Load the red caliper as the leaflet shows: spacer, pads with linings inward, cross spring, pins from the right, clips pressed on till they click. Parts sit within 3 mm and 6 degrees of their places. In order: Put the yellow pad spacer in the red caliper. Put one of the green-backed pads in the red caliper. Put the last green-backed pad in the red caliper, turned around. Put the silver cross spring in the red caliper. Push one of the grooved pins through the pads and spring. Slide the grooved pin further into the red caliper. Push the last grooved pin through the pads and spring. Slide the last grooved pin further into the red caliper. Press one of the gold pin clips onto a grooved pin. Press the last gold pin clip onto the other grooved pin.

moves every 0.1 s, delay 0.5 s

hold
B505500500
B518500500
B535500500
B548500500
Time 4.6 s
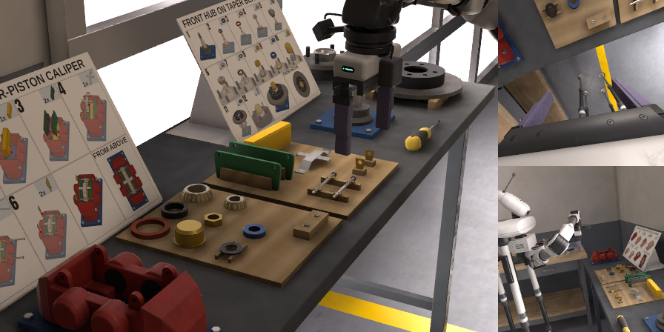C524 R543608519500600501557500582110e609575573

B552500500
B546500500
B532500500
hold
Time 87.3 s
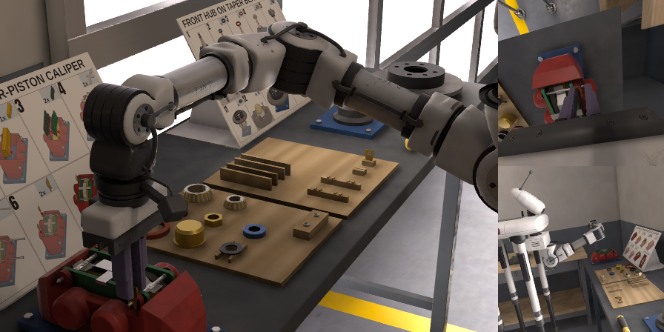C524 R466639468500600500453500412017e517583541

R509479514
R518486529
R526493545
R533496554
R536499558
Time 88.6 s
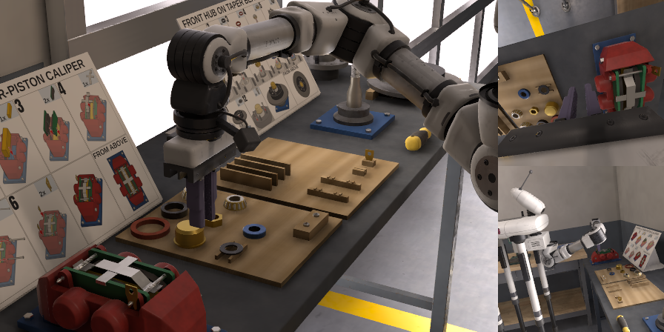C524 R491631510500600500452500412017e548581575

R536507559500500500506e563519515
R536507559e564518510
R536507559501500500505e567505502
R536507559e563501496
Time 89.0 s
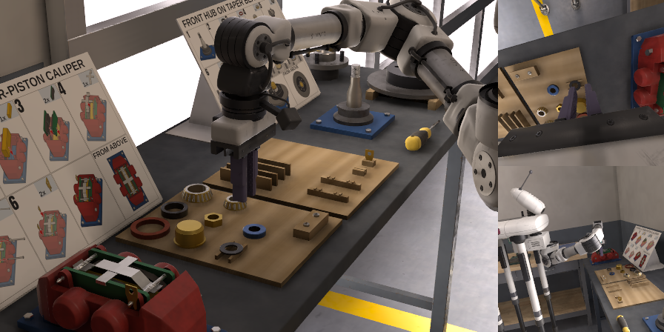C524 R504633530500600500452500412017e572586588

R536508559e558505493
R536508559
R535509559e549501487
R535509559e545498485
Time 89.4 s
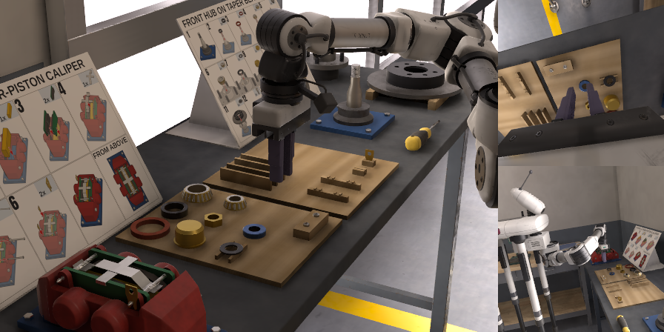C524 R520636557499600500452499412024e598592593

R535509558501500500503
R535510558
R535511558
R535512558
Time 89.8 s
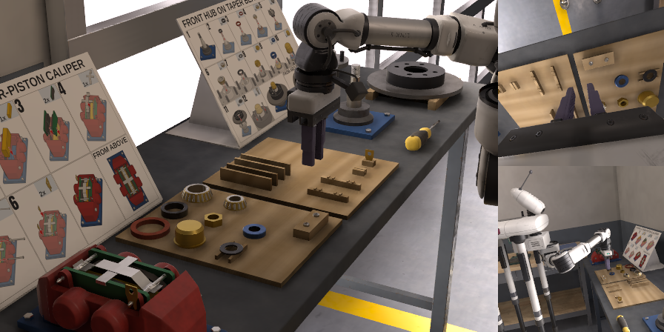C524 R533639577500600500452499412024e620595589

R534513556
R530514549
R525513541
R517511530
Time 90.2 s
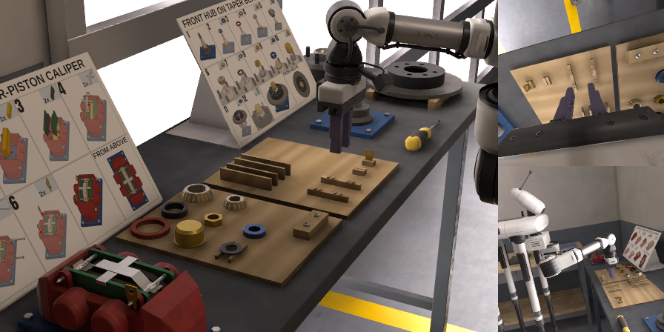C524 R547643600500600500452500412027e634598585

R512508520
R506506511
R503504506
hold
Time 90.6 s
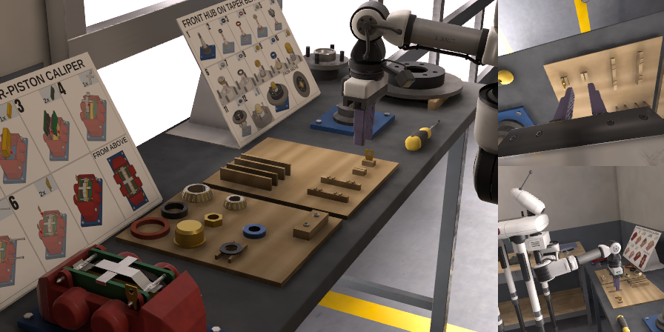C524 R559648620500600499452499412027e639602582

hold
R500500500
hold
hold
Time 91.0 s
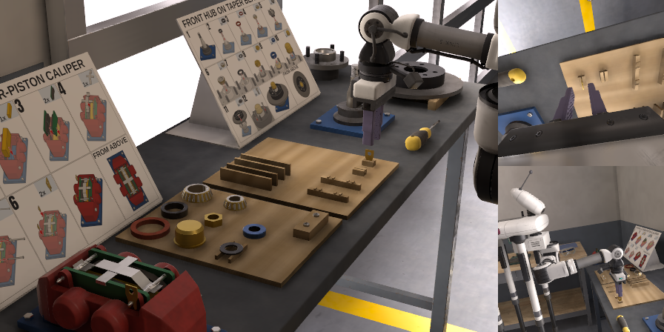C524 R562651626500600500452500412027e640603582

R498508498500500500495
R497516495500500500491
R498519496
R500514498
R500507500
hold
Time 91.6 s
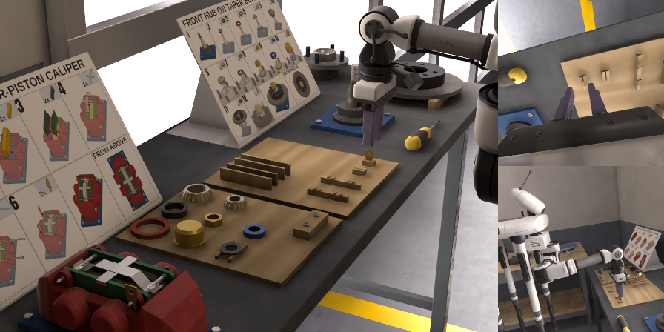C524 R563651626500600500452500412027e640604582

hold
R500501500500500500482
hold
hold
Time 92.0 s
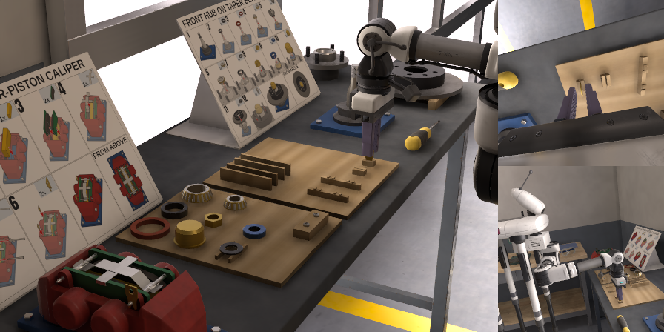C524 R562658625500600500452500412018e640606582

R500500500
R500498500
R500488500
R500478500
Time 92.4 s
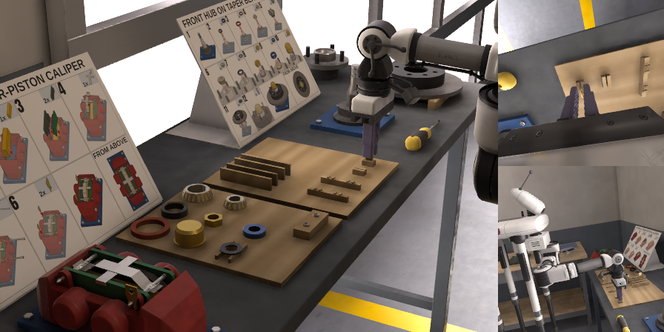C524 R562658625500600500452500412001e640606582

R500477499
R500483500
R500491500
hold
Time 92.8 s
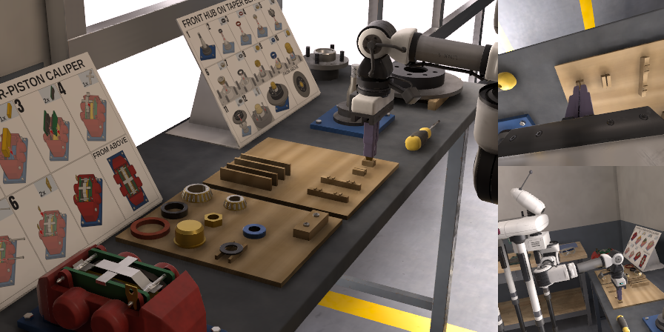C524 R562655625500600500452500412000e640606582

R500500500
hold
hold
R500500500
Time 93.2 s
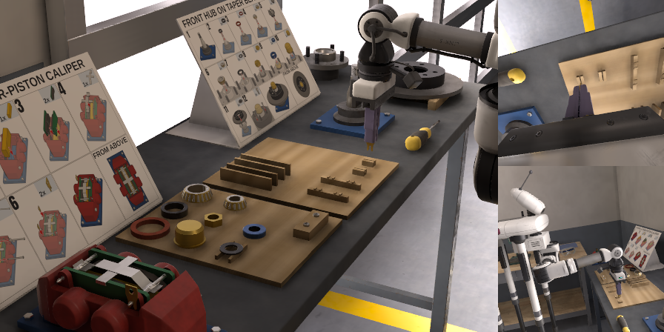C524 R562649625500600500452500412000e640602582

R498500498
R489498487
R477497473
R466494460
R459493452e480496510
R456491447
R455491446
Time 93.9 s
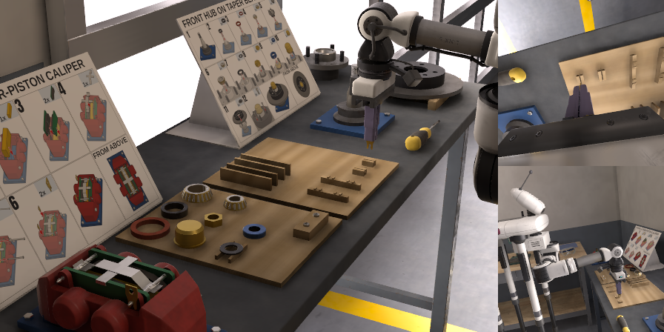C524 R561649624500600500452500412000e639602582

R455491447
R455491448
R455491447
R455491447
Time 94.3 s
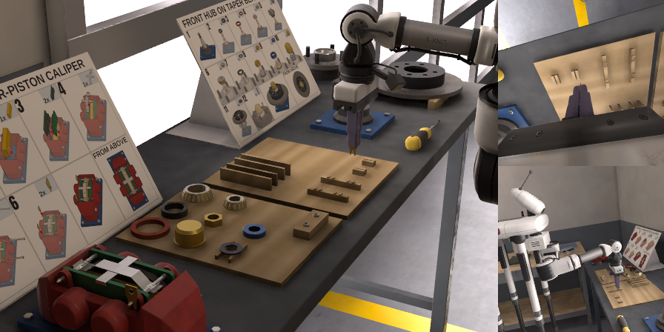C524 R547647608500600500452500412000e632599586

R455491447
R456491448
R456491448499500500500e442490501
R456492448
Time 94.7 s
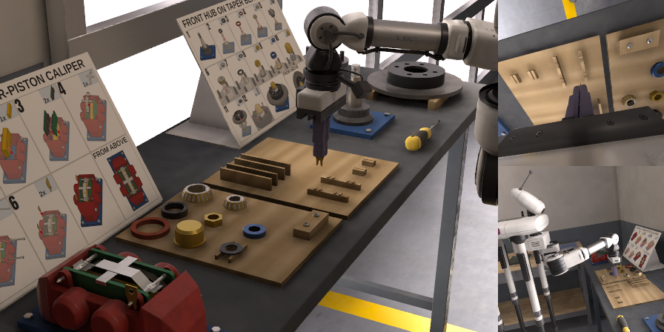C524 R527643585500600501452501412000e616594590

R455492447
R455492447
R455491447
R455492448
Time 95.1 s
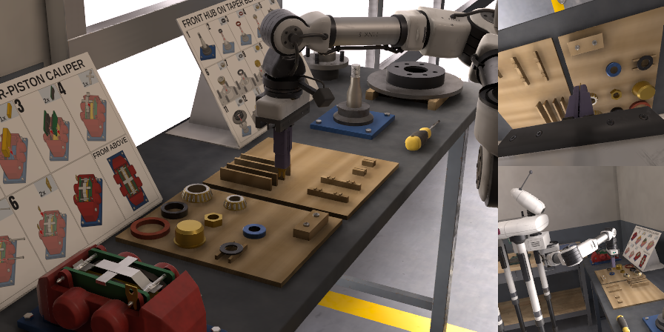C524 R510639563500600501452501412000e594588592

R455493448
R455493447
R456493447
R456494447e446500461
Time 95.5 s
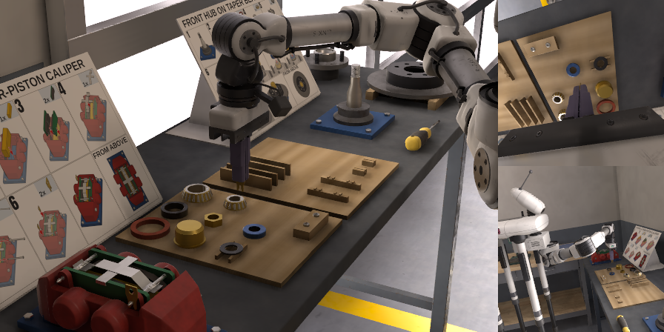C524 R492636542501600500452500412000e569583586

R455495448
R455496448
R455497449
R456498450
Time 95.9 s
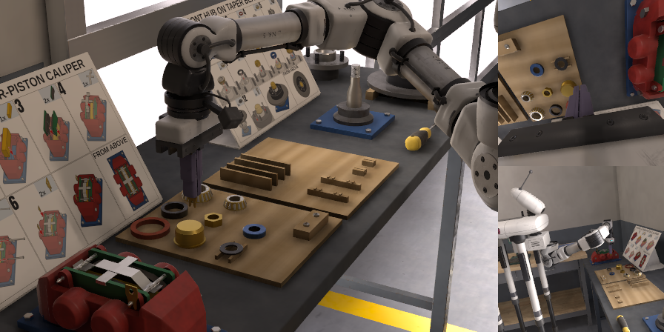C524 R476633524501600500452500412000e546580574

R461501455
R467504462
R476506473
R483506483
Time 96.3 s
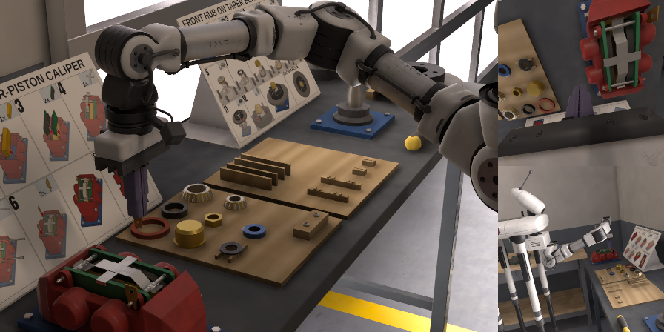C524 R456631500501600500452501412000e526581555

R490505492
R495503496
R498502498
R499501500
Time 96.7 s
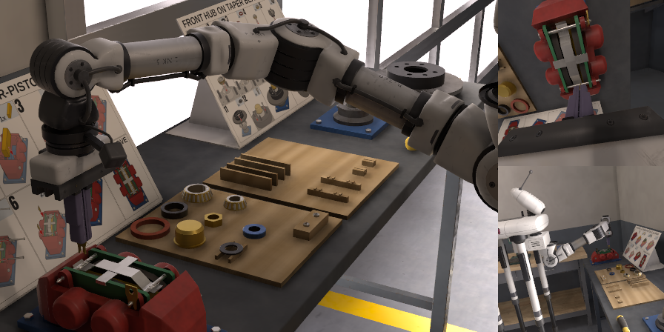C524 R444632485501600500452501412000e515584536

hold
hold
hold
R501504500
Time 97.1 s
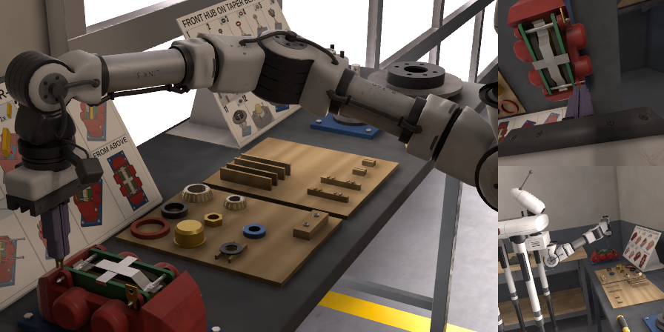C524 R440634481501600500452501412000e513585532

R501509501
R500511501
R499510500
R500508499
R500506499
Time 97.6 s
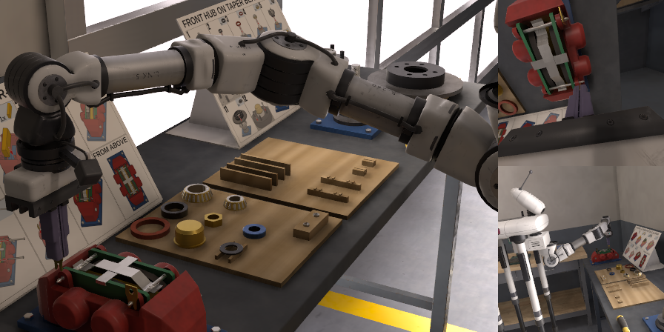C524 R440634481501600500452501412000e513585533

R500507500
R500509500
R500509501
R500511501
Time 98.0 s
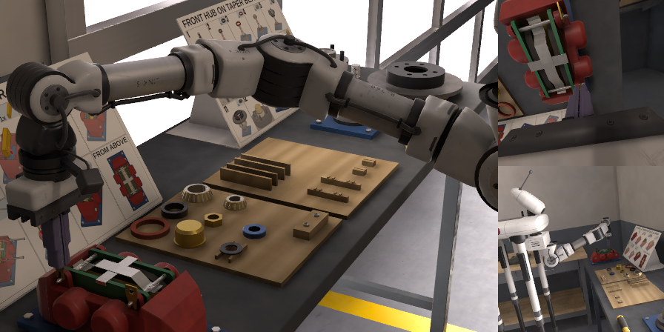C524 R440639481501600500452500412000e513587533

R500512501
R499510501
R499504501
R499498501
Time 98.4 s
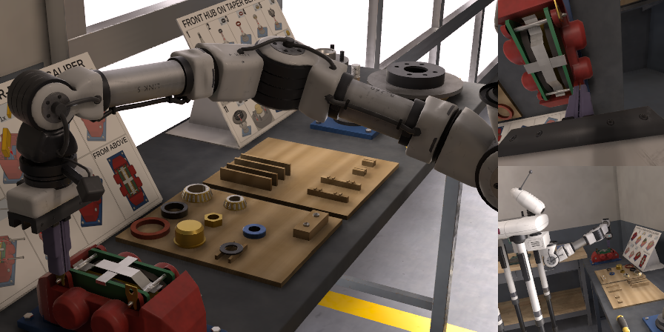C524 R440640481500600500452500412000e513587534

R500497501
hold
hold
hold
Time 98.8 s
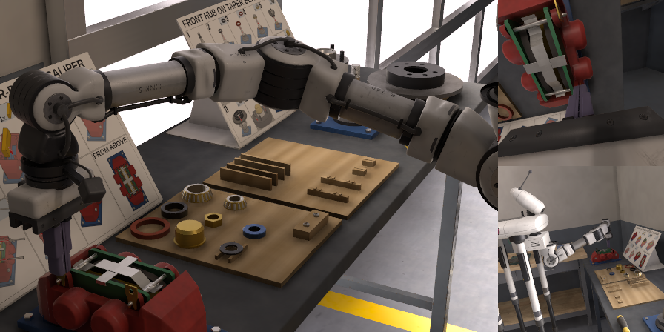C524 R440640481500600500452500412000e513588534

R500498501500500500516
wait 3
R500499500
hold
hold
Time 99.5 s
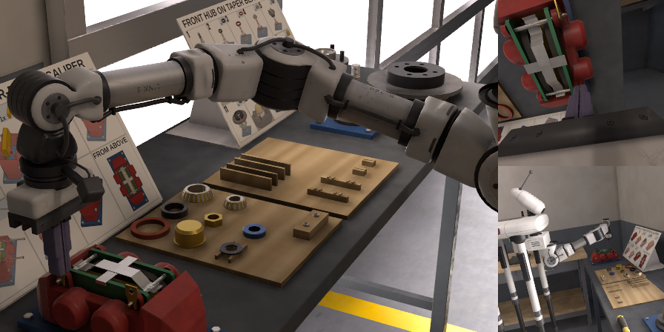C524 R440640481501600500452501412000e513587534

hold
R500485500
R501471500500500500526
R503464500
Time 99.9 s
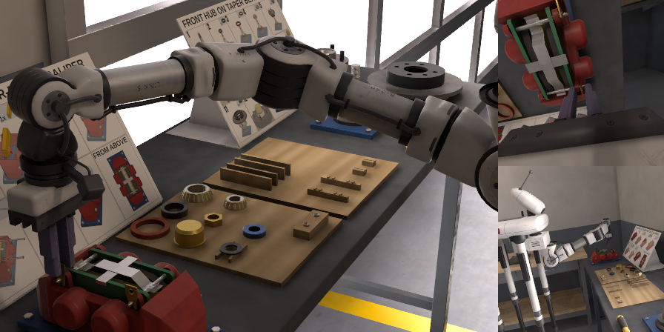C524 R440639482501600500452501412017e513587534

R506470500500500500540
R506474501500500500540
R507477501500500500540
R507477501500500500540
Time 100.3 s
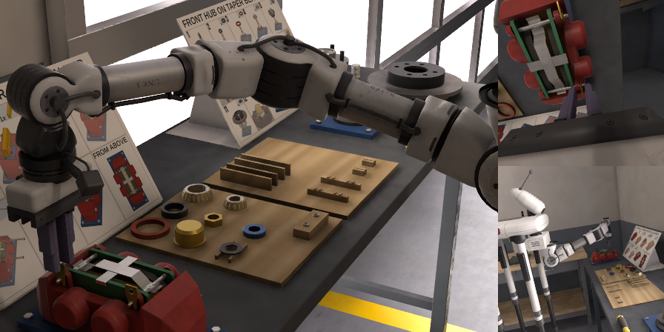C524 R440634482501600500452501412017e513585533

R507479501500500500540
R505481501501500500535
R504485500
R503492499
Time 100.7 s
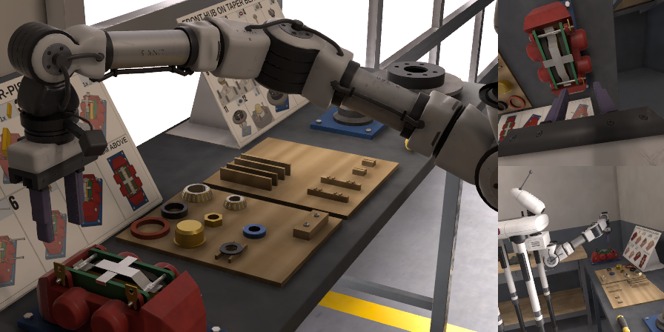C524 R443623482500600500452500412061e515579532

hold
hold
R500500500
hold
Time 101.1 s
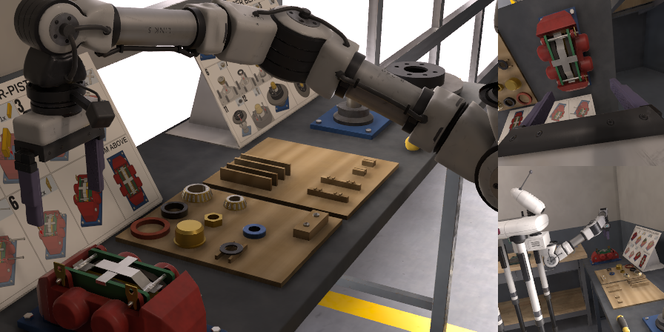C524 R445615482500600501452501412110e517575532

hold
hold
hold
hold
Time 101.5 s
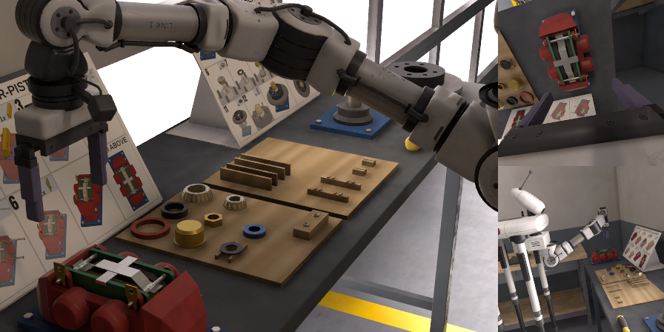C524 R445614482500600501452501412110e517575532

hold
hold
hold
hold
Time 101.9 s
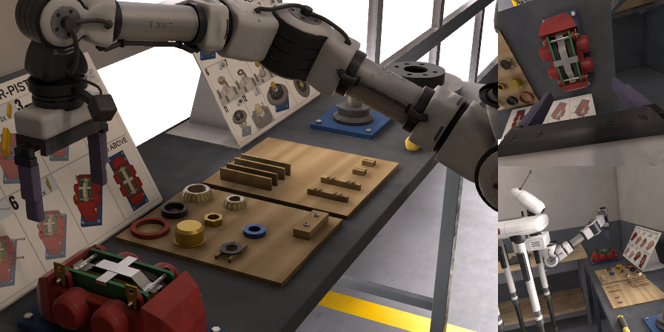C524 R445614482500600501452501412110e517575532

done
